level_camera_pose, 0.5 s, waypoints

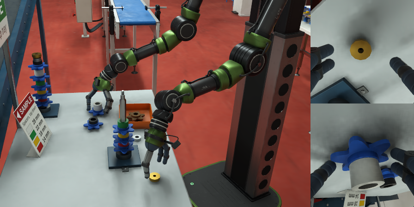R -249 784 1436, -14 82 -55, 90 -12 -42, 78, tips 0 -47 145, 12 47 146, -12 49 147. L 20 750 968, 0 100 0, -52 0 -85, 80, tips 0 49 145, 12 -48 147, -12 -48 147. Base. Camera 809, 1 46 89, 100 -3 0
R438696609486582445590488458078t500500500i500500500m500500500 L505687492500600500448500415080t500500500i500500500m500500500 B500500500

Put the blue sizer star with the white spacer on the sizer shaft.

R438697609485582445590488458064t500508500i500491500m500491500
